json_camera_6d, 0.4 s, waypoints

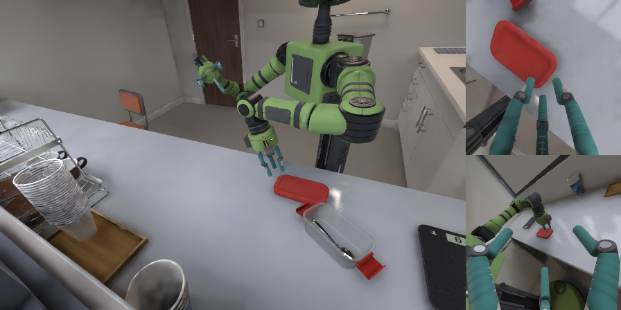R -68 -297 885, 33 62 -71, -94 28 -19, 102. L 140 45 719, 39 84 38, -80 51 -31, 36. Camera 526, -9 -82 -57
{"right": {"position": [-0.068, -0.297, 0.885], "rotation": [-0.085, -0.728, -0.680, -0.940, 0.285, -0.187], "gripper": 0.102}, "left": {"position": [0.140, 0.045, 0.719], "rotation": [0.453, 0.190, -0.871, -0.804, 0.509, -0.307], "gripper": 0.036}}

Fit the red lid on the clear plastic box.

{"right": {"position": [-0.068, -0.297, 0.885], "rotation": [-0.085, -0.728, -0.680, -0.940, 0.285, -0.187], "gripper": 0.102}, "left": {"position": [0.147, 0.089, 0.750], "rotation": [0.446, 0.194, -0.874, -0.809, 0.506, -0.300], "gripper": 0.036}}
